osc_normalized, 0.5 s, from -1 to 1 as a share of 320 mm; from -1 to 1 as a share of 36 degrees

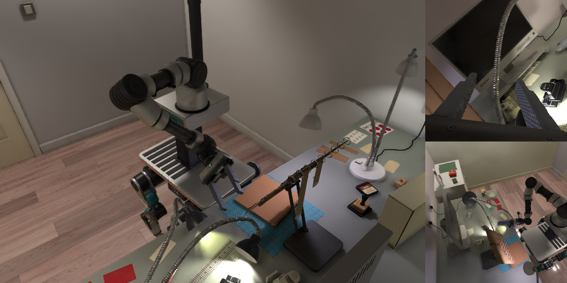R 502 -256 236, 91 -41 -8, -32 -57 -75, 70. Camera 987 -766 986, -60 54 -59, 69 72 -3

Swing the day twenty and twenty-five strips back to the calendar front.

[0.009, -0.013, 0.012, -0.119, -0.106, -0.069, -0.09]
